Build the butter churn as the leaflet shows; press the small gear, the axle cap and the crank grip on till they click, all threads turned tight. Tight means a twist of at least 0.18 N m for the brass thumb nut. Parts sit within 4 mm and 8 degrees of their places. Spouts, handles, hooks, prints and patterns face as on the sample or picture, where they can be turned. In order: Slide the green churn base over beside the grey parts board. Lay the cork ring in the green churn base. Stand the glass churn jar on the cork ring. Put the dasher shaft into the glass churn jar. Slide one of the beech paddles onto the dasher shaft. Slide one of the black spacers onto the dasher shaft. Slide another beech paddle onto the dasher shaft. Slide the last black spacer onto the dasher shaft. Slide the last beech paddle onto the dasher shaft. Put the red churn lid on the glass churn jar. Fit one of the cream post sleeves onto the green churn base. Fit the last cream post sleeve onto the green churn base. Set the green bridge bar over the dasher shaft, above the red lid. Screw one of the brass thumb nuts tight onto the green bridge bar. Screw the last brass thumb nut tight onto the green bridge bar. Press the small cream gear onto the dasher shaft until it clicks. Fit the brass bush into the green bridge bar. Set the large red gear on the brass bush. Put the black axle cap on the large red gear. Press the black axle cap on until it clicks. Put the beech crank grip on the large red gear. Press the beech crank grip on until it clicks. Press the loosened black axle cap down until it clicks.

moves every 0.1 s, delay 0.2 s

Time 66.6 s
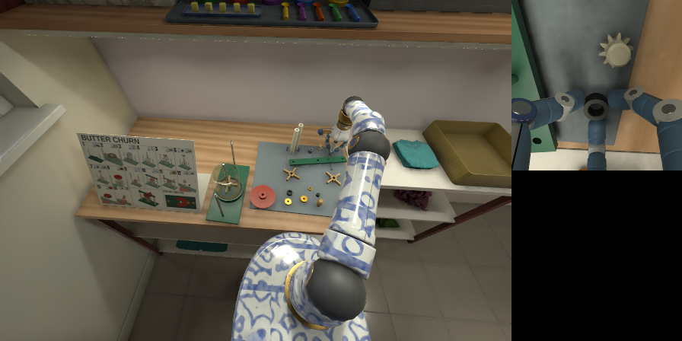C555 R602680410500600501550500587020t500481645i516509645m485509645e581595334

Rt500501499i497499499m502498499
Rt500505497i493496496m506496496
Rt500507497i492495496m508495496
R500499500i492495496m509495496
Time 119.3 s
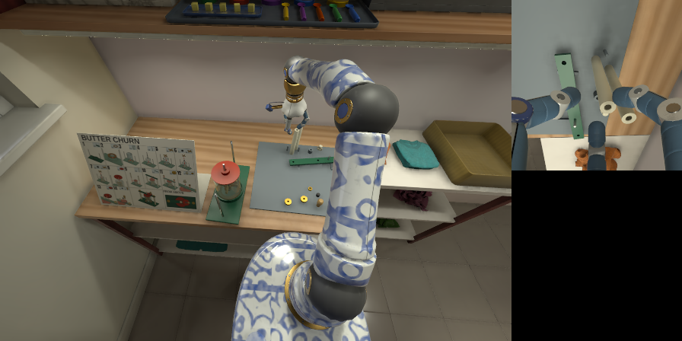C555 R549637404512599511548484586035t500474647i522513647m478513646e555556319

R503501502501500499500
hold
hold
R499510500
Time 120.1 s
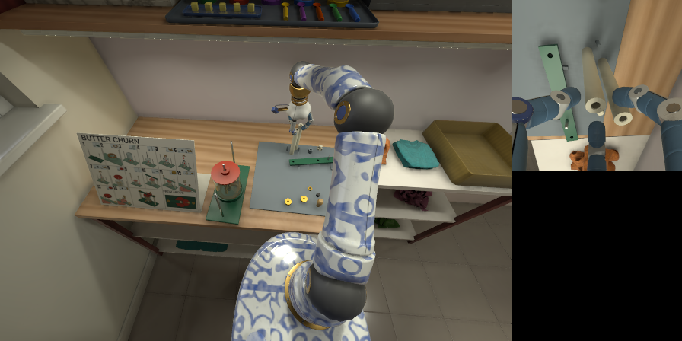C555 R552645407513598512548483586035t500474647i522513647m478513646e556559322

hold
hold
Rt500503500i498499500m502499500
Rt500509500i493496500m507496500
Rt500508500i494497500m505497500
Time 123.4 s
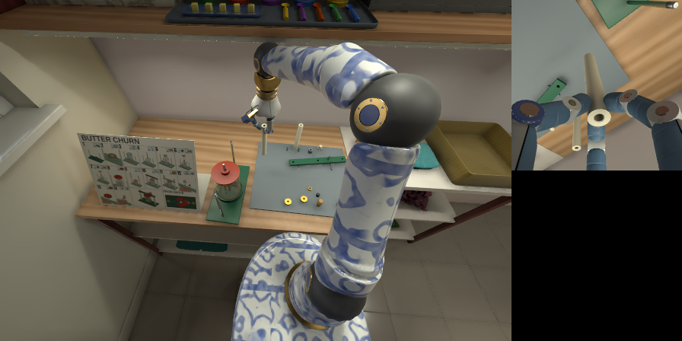C555 R511616382498599515461485591013t500486645i513508645m487507645e550542301

R462468499499491500500
R469474499500495500500
R479481499
R489490499500500501500
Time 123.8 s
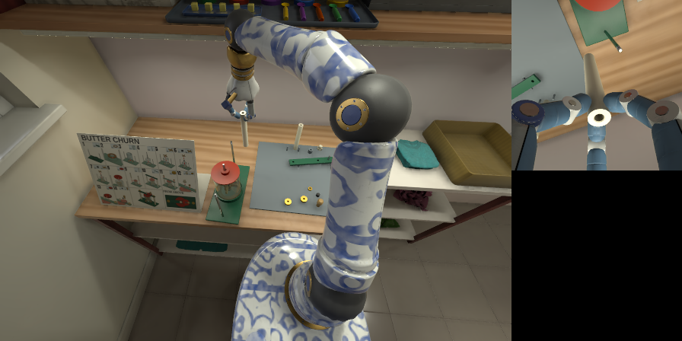C555 R492600381495599513443486581013t500486645i514508645m487507645e543544306

hold
R500499500
hold
R499500501
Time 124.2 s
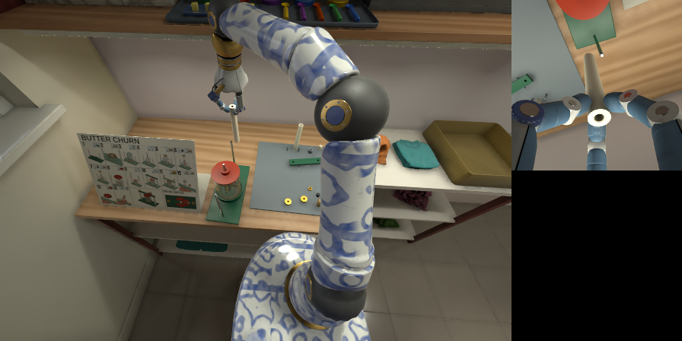C555 R489598381494599513443486581013t500486645i514508645m487507645e541545307

R494502504
R488504507499500501500
R488506507
R491506505500500501500
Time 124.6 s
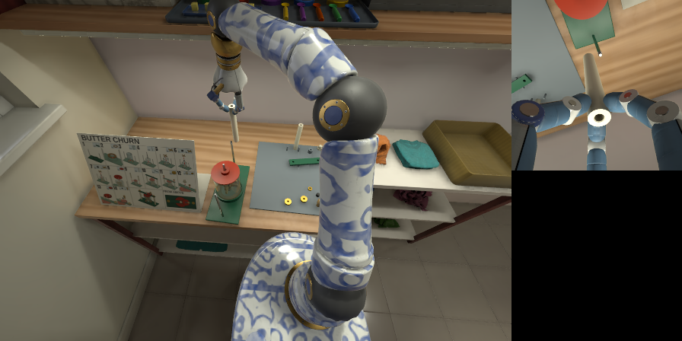C555 R486599382494599512443486581013t500486645i514508645m487507645e539547310

R495505502
R498505500
R500506500
R500506500
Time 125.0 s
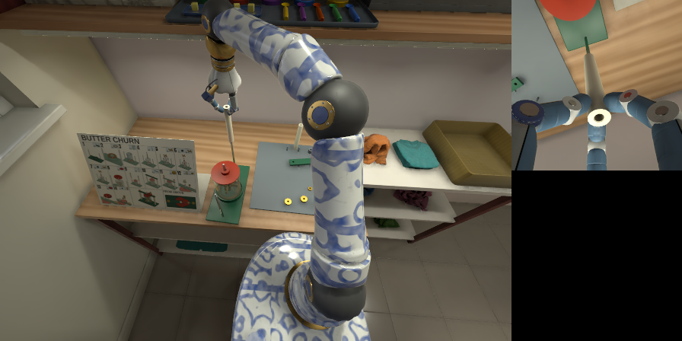C555 R484601384493599512443486581013t500486645i514508645m487507645e537549312

hold
hold
hold
R500512499
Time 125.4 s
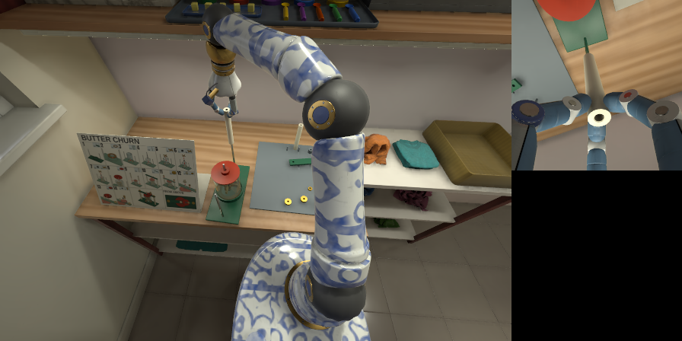C555 R484603384493599512443486581013t500486645i514508645m487507645e538549312

R500525500
R501532500
R501537500
R501539500
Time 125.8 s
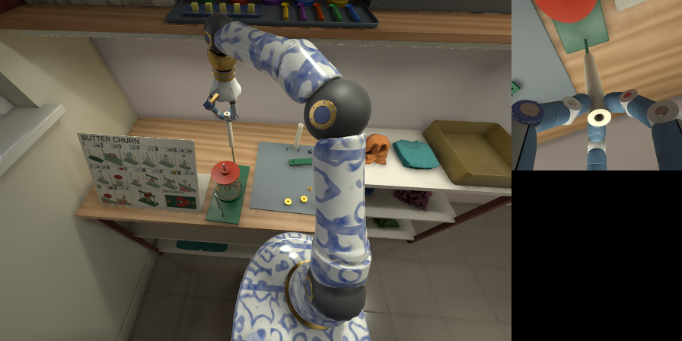C555 R484613383493599512443486581013t500486645i514508645m488507645e539549312

R500538500t501516491m522491486e505506508
R500538499
R501538499
R500537500
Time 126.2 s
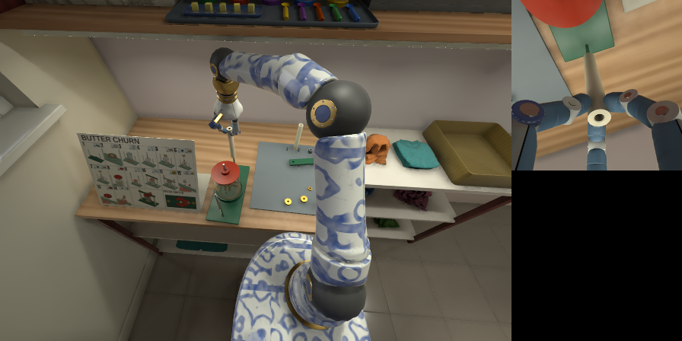C555 R483628383493599512443486581013t500486645i514508645m488508645e540552315

R500533500
R501524500500501500500
R500515499t500512494i481490488m517493490
R500507500t500504498i493496497m506497497
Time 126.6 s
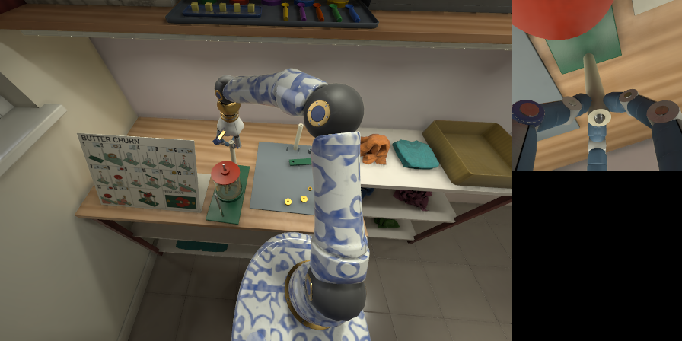C555 R484645383493599512444486581013t500486645i514508645m488508645e540555319

Rt500499500i501500500m499500500
Rt500499500i501500500m499500500
Rt500498500i501501500m499501500
Rt500498500i501501500m498501500
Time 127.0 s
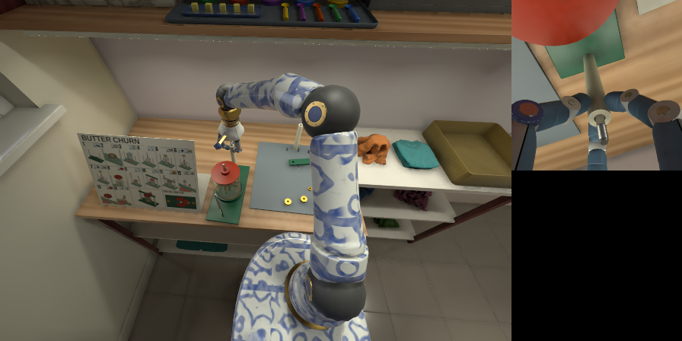C555 R484646383493599512444486582017t500484645i516509645m486508645e540556319

Rt500494500i504503500m495503500
Rt500493501i506503501m494503501
hold
Rt500497501m496502501
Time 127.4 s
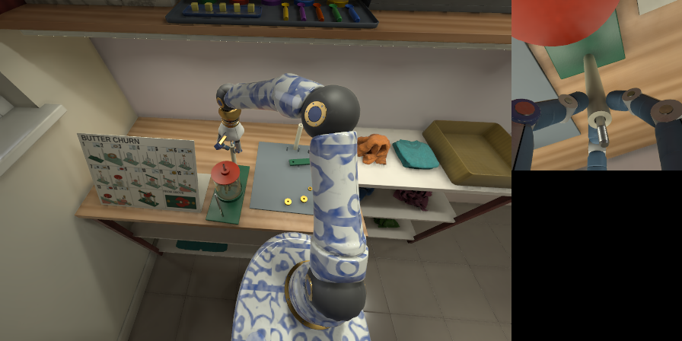C555 R484647383493599512444486582024t500480645i518511645m483510645e540556319

Rt500498501m498501501
hold
hold
R500488500
R500477500
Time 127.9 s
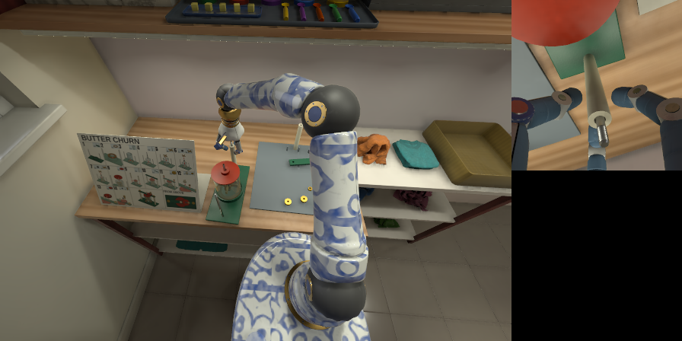C555 R484647383493599512444486582034t500475646i522512646m478513646e540556319

R500470499
R501468500500501500500
R509473503499506500500
R520481507498512499500t500499500i501501500m499500500
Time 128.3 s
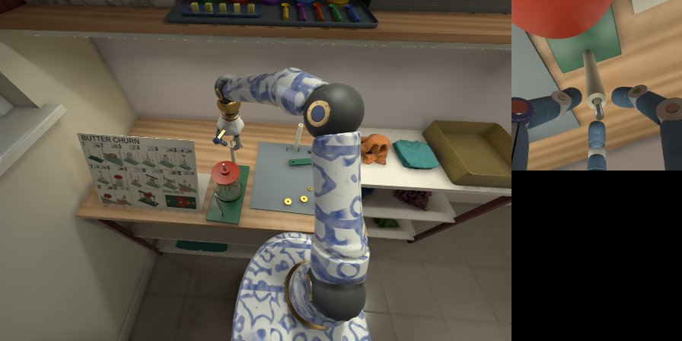C555 R484635383493599512444486582034t500475646i522512646m478513646e540552316

R534493513496516499500
R543504517496519499500e514506507
R547509519497517499500
R548509520497513499500
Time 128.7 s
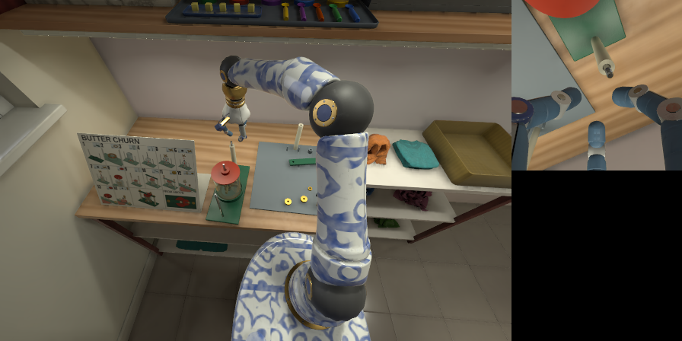C555 R495630388496599510461490592035t500474646i523513646m478513646e544552316

R547507521498511499500
R548506522498510499500
R548503522498509499500
R547501522499509500500
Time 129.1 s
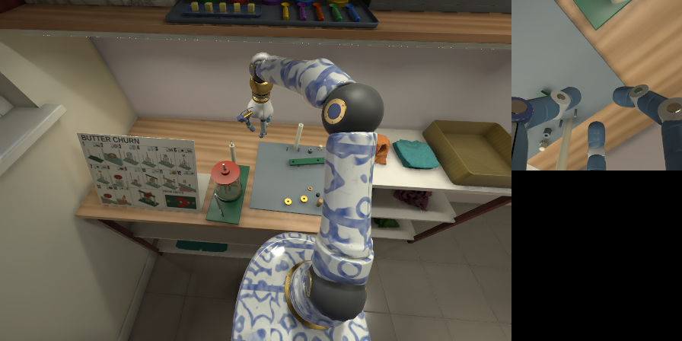C555 R516634396499600506480494598036t500474646i523513646m478513647e551556320

R548500522499510500500
R548499521498510500500
R547502522498510499500
R544505521499510499500
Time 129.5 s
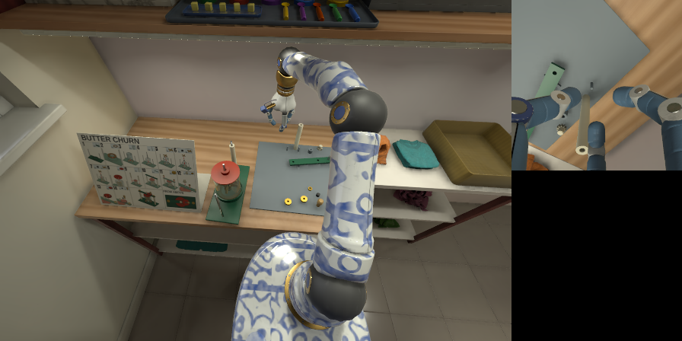C555 R541634407499600502497498600036t500474646i523513646m478513647e557564326

R536508517499507500500
R525510511499504500500
R513508506
R503502502501500499500
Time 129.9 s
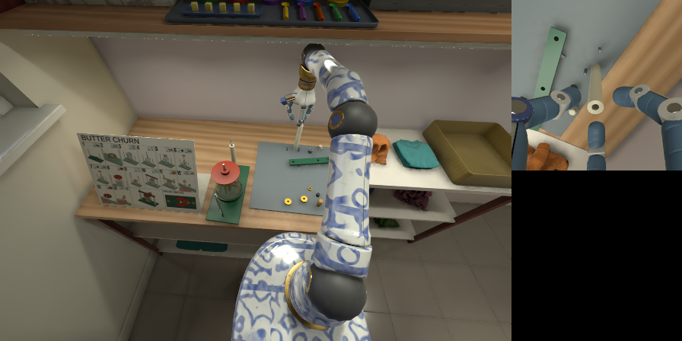C555 R556637414499600500508500600036t500474646i523513646m478513647e560575333

hold
hold
R500500500
hold
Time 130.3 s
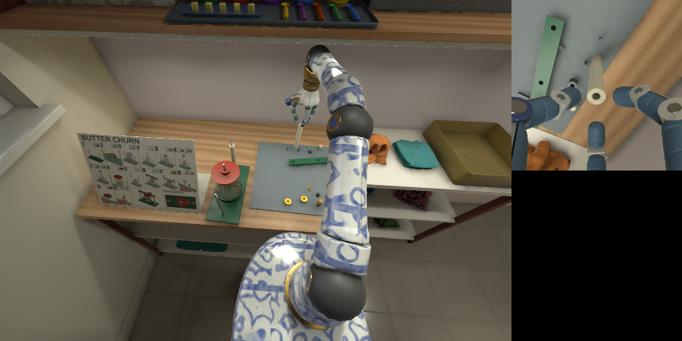C555 R558638415500600501508499600036t500474646i523513646m478513647e560576333

R500505500
R500515500
R500520500
R500518500
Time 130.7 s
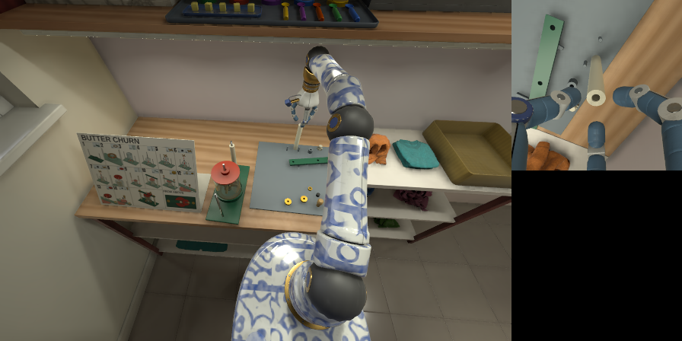C555 R558641415500600501508499600036t500474646i523513646m478513647e560576333

R500512500500500500500
hold
hold
Rt500503500i498499500m502499500
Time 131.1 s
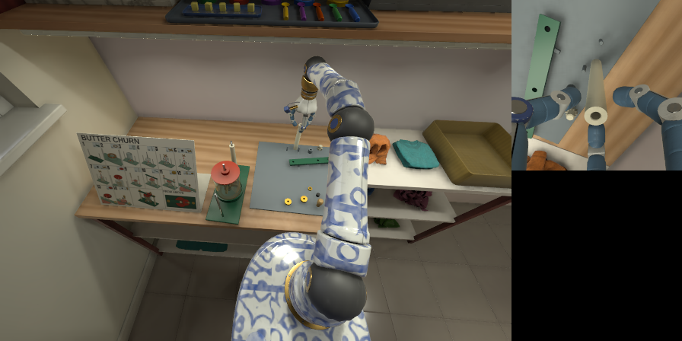C555 R558647415500600501508499600036t500474646i523513646m478513647e561577333

Rt500508500i493496500m507496500
Rt500511500i490494500m510494500
Rt500503499i496498499m504498499
Rt500510496i488493494m513493494
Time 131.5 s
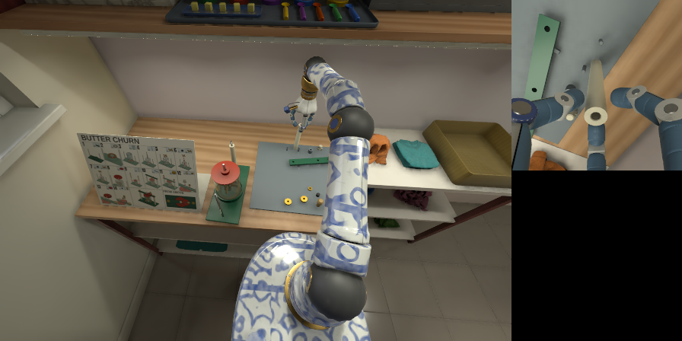C555 R558647415500600501508499600022t500482647i517510647m483510647e561577333

Rt500503500i497498500m501500500
Rt500506498i492496497m508496497
Rt500513494i482490490m517490490
R500499500t500519489i475485482m525485482
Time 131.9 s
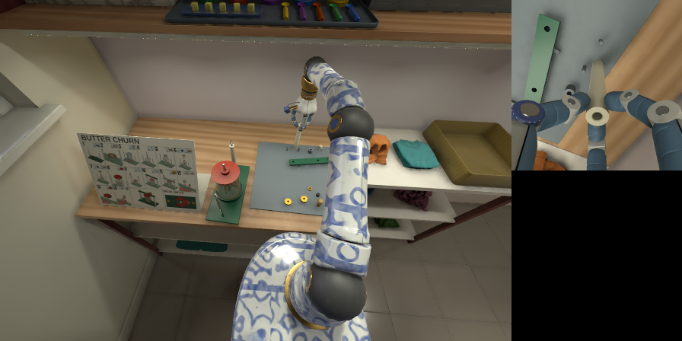C555 R558647415500600501508499600016t500484646i514508646m486508646e561577333

R500492500
R500484499m523488484
R500480499
R500479500
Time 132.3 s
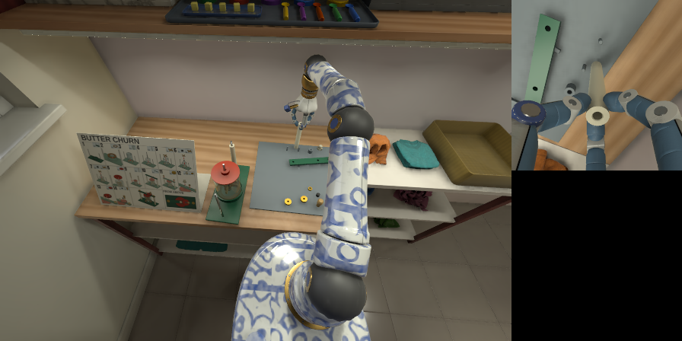C555 R558642415500600501508499600013t500486646i514508646m487506645e561576333

R500487500
R500495499
hold
R500500500
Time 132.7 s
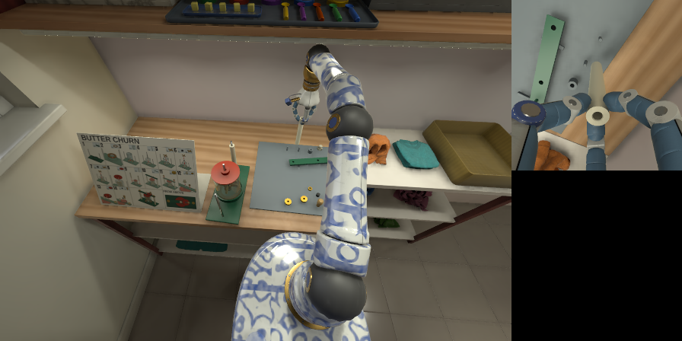C555 R558638415500600501508499600013t500486645i514508646m487506645e560576333

R499500499
R493498492500499500500e505489493
R485496482500498500500e506476485
R477494472500495500500m523489485e503465477
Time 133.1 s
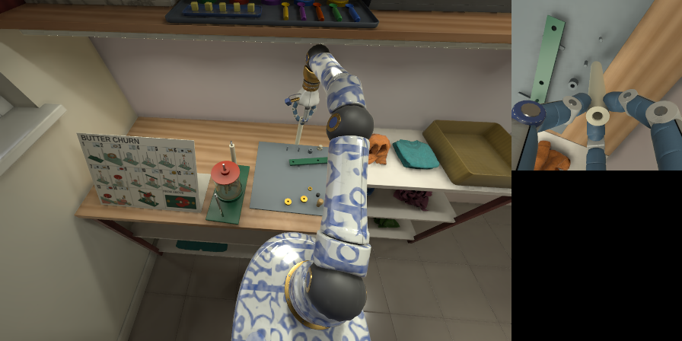C555 R556637412500600501507499600013t500486645i514508646m487506645e561573331

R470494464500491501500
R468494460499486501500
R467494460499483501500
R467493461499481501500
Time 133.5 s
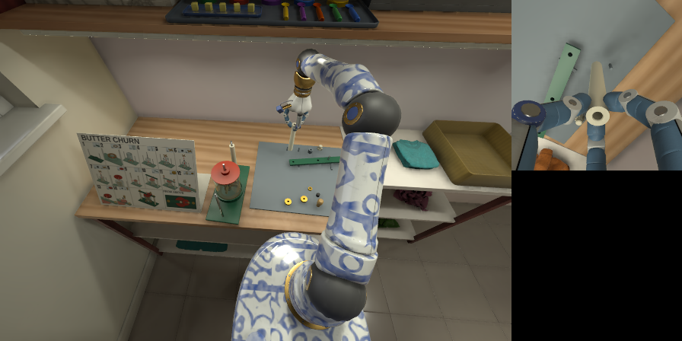C555 R544636399500600501494499600013t500486645i514508646m488507645e561558320

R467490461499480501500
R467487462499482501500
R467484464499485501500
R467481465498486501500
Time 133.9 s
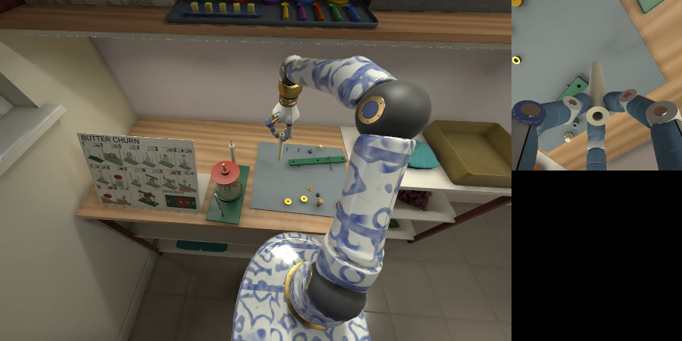C555 R529632382499600501466499594013t500486645i514508646m488507645e558546308

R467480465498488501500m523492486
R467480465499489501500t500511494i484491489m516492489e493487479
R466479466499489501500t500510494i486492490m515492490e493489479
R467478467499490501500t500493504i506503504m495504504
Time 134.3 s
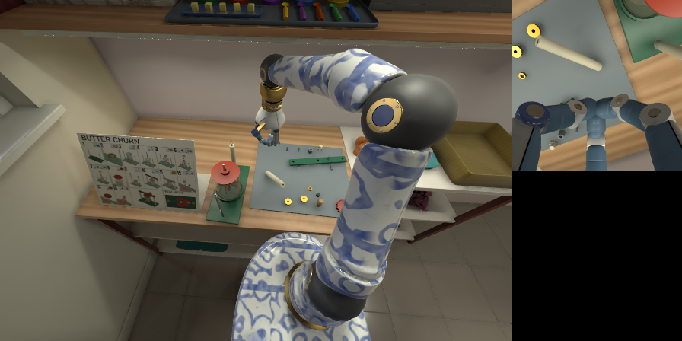C555 R515623366498600500449499586000t500493642i506503641m495502641e554539297

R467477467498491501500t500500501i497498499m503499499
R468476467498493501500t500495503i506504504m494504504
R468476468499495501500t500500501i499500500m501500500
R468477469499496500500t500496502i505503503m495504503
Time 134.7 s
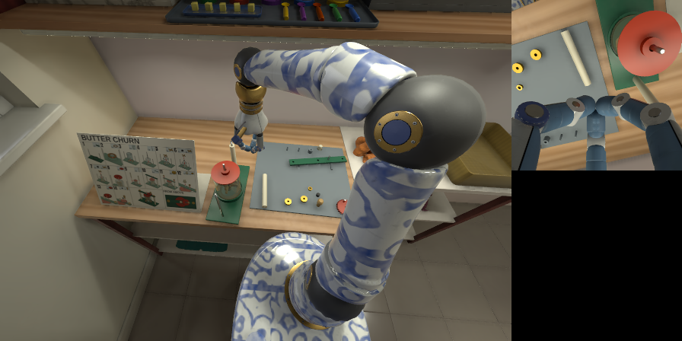C555 R500613351497600498438500578002t500490644i508504644m493503643e548535287

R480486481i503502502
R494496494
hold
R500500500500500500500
